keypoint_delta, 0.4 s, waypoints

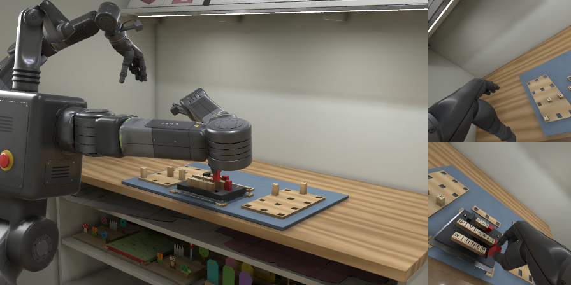R 16 355 1419, 0 100 0, 68 0 73, 2, tips 14 34 124, 16 58 125, 7 45 63, -10 42 56, -22 42 51. L -266 121 1677, 0 100 0, -47 0 -88, 96, tips 15 12 123, 21 -106 124, 4 -106 125, -13 -107 122, -28 -104 102. Base. Camera 466, 0 19 98, 100 -2 0

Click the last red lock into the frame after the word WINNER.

R500511499505501504499501497t506537481i507465480m500500500r500500500l501499501 L500500499501500501501500501 B501500500
